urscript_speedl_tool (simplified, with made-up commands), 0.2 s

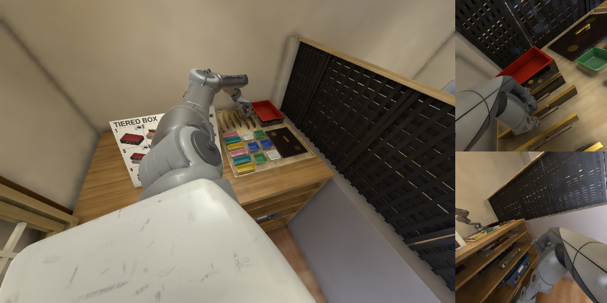R 152 640 -193, -37 52 77, 85 -14 50, 104, tips 9 -10 133, 25 112 135, 6 113 135, -11 113 131. L 106 593 844, -6 100 -2, -95 -6 -29, 14, tips 16 -36 134, 26 -66 136, 7 -66 135, -11 -43 71. Base. Head 64 48. Camera 633, 0 75 66, 100 0 0

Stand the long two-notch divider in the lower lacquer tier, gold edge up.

right: speedl(in_tool([0.000, 0.000, 0.000, 0.00, 0.00, 0.00]), a=5)
right: rq_move(0)
right: set_thumb([0.000, 0.000, 0.000])
right: set_index([0.000, 0.000, 0.000])
right: set_middle([0.000, 0.000, 0.000])
right: set_ring([0.000, 0.000, 0.000])
left: speedl(in_tool([0.000, 0.000, 0.000, 0.00, 0.00, 0.00]), a=5)
left: rq_move(240)
left: set_thumb([0.007, -0.025, 0.000])
left: set_index([0.001, 0.030, 0.000])
left: set_middle([0.000, 0.026, 0.000])
left: set_ring([0.000, 0.000, 0.000])
set_base([0.000, 0.000, 0.00])
set_head([0.00, 0.00])
